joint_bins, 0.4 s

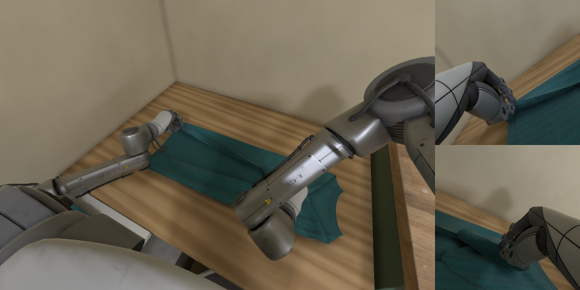R joints 98 8 -119 122 -144 111 -13, 483 -33 53, 54 0 -84, 81 -28 52, 0, tips 18 47 133, 26 60 136, 6 59 135, -11 53 132. L joints -9 56 -18 111 -18 -26 73, 580 442 41, 56 0 -83, -83 0 -56, 0, tips 18 -49 131, 25 -62 135, 6 -59 134, -11 -56 131. Torso joints 699. Base. Head 26 49. Camera 124 37 595, 59 28 -75, 43 -90 0

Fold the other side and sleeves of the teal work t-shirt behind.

124 126 128 125 129 128 130 0 128 128 128 128 128 128 128 128 128 128 128 128 135 143 114 131 148 117 128 0 128 128 128 128 128 128 128 128 128 128 128 128 128 128 128 128 128 128
